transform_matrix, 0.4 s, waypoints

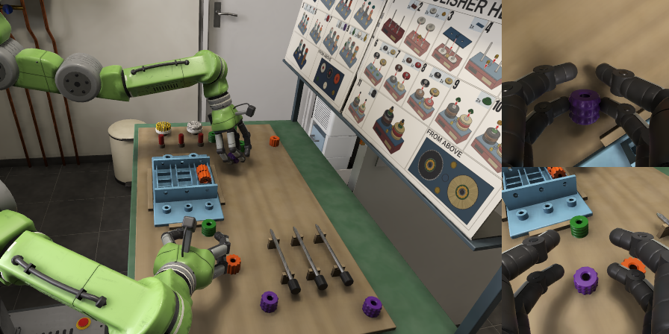R 496 -232 87, 35 84 -40, 92 -38 0, 44, tips 18 -30 147, 18 30 147, -18 29 146, -18 -30 146. L 649 115 58, 33 -24 -91, -59 -80 -1, 15, tips 18 16 145, 18 -15 145, -18 -21 146, -18 21 146. Base. Camera 424 -714 582, 25 80 -54, 97 -24 9
right matrix: 0.155 0.923 0.352 0.496 0.373 -0.384 0.844 -0.232 0.915 0.000 -0.404 0.087; gripper: 0.044; thumb: 0.018 -0.030 0.147; index: 0.018 0.030 0.147; middle: -0.018 0.029 0.146; ring: -0.018 -0.030 0.146
left matrix: 0.735 -0.593 0.329 0.649 -0.544 -0.805 -0.237 0.115 0.405 -0.005 -0.914 0.058; gripper: 0.015; thumb: 0.018 0.016 0.145; index: 0.018 -0.015 0.145; middle: -0.018 -0.021 0.146; ring: -0.018 0.021 0.146
base: 0.000 0.000 0.000

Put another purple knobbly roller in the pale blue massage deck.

right matrix: 0.155 0.923 0.352 0.496 0.373 -0.384 0.845 -0.232 0.915 0.000 -0.404 0.087; middle: -0.018 0.030 0.146
left matrix: 0.557 -0.794 0.244 0.635 -0.728 -0.608 -0.315 0.112 0.399 -0.002 -0.917 0.106; middle: -0.018 -0.015 0.144; ring: -0.018 0.015 0.144
